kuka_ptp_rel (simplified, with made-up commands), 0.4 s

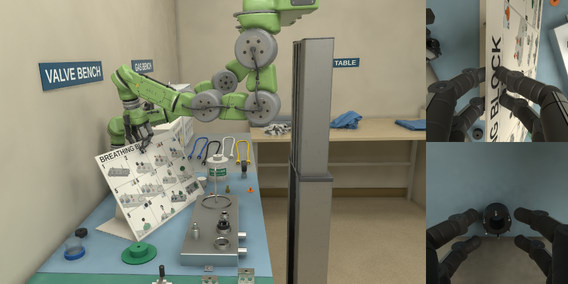R joints -10 45 9 23 27 -86 -59, 665 -83 892, 9 4 -100, -7 100 4, 39, tips 18 -28 146, 18 27 146, -18 29 146, -18 -28 147. L joints -13 -6 84 35 79 -155 60, 499 52 1103, -9 -19 -98, -92 40 0, 0, tips 19 4 145, 18 -10 146, -18 -6 146, -18 10 146. Torso joints 841. Base. Camera 130 1198 1407, 9 -96 -25, -100 -8 -3

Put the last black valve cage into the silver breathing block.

R: PTP_REL {A1 -0.02, A2 4.60, A3 -5.36, A4 -3.08, A5 -1.79, A6 4.87, A7 -1.92}
R: GRIP(26.0)
R: SET_thumb({thumb_x 0.0, thumb_y 6.5, thumb_z 0.0})
R: SET_index({index_x 0.0, index_y -7.3, index_z 0.0})
R: SET_middle({middle_x 0.0, middle_y -5.7, middle_z 0.0})
R: SET_ring({ring_x 0.0, ring_y 6.5, ring_z 0.0})
L: PTP_REL {A1 -0.02, A2 -0.05, A3 0.86, A4 -0.63, A5 0.41, A6 -0.45, A7 0.45}
SET_torso({t1 -3.2})
